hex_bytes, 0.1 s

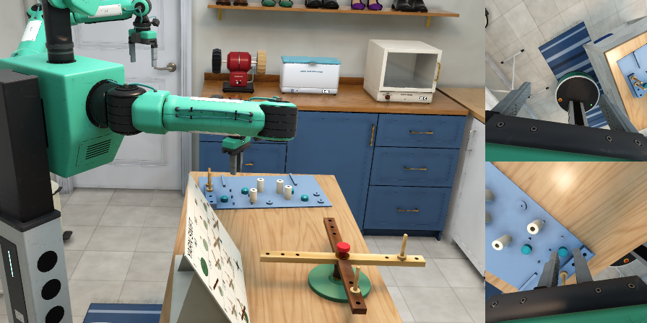R 1 669 1608, 0 100 0, -51 0 -86, 23. L -378 387 2017, 0 100 0, 80 0 -60, 110. Base. Camera 818, 1 37 93, 100 -4 0

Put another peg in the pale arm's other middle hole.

6D97B582480380C7C3CAA800800800800800800000800800800
